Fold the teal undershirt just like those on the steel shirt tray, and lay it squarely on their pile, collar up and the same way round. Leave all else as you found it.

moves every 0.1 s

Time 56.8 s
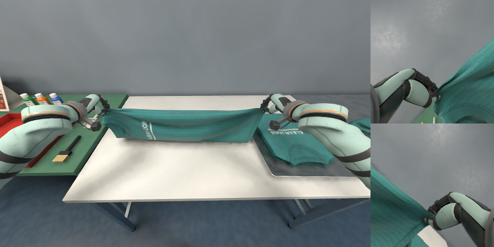C541 R576573352500582557500443582000t515536603i519546606m505544604e621581256 L421573351500582557500557418001t515467604i518453605m505454605e374581256 E500530

R500519482497499500500 L500519483
R501518483 L500518482498500500500
R501518482498500500500 L500518482
R500519482 L500518482499500500500
R500519482499500500500 L500519482498500500500
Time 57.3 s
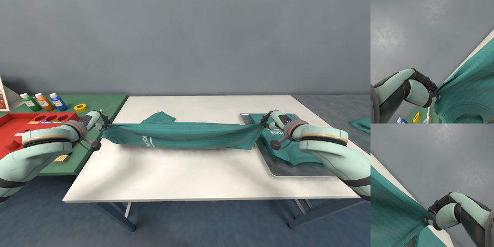C541 R576585342500584554499446584000t515536603i519546606m505544604e623586246 L421585341500584554500554416001t515467604i518453605m505454605e372586247 E500530

R500518482498500500500 L500519482
R500518482 L500518482499500500500
R500518482 L500518482
R500518482499500500500 L500518481498500500500
R500518481498500500500 L500518481
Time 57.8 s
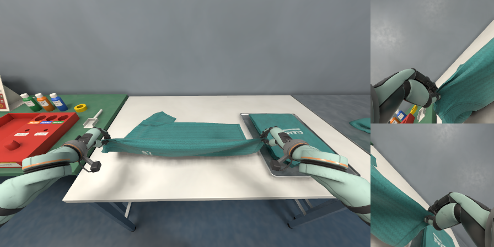C541 R576596333500585552499448585000t515536603i519546606m505544604e623591235 L421596331500585552500552415000t515467604i518453605m505454605e372591236 E500530

R500518481 L500518482
R500516484 L500516484499500500500
R500513486499500500500 L500513486
R501511488 L500510488499499500500e500501489
R500507491 L500507491e499499493
